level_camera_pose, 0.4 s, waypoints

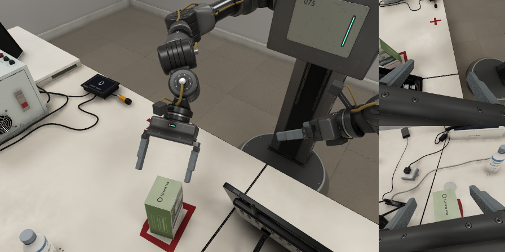R -61 540 397, -24 62 -75, -95 0 31, 110. L 271 513 503, -57 67 47, 78 26 57, 110. Camera 773, 0 70 71, 100 0 0
R485635349476562425405500531110 L568628376443567547578526557110

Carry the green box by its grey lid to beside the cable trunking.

done
